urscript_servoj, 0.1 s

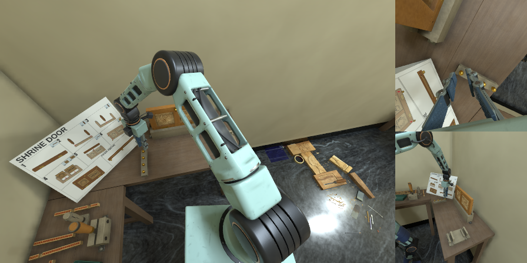R joints -28 62 23 78 -23 46 -88, 449 407 83, -6 4 -100, -57 -82 0, 26. Torso joints 426. Base. Camera -6 133 794, 60 -2 -80, -3 -100 0
servoj([-0.4893, 1.0736, 0.4029, 1.3697, -0.4030, 0.7948, -1.5441])
rq_move(207)
set_torso([0.426])
set_base([0.000, 0.000, 0.0000])

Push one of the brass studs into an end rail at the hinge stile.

servoj([-0.4888, 1.0803, 0.4024, 1.3707, -0.4040, 0.7829, -1.5434])
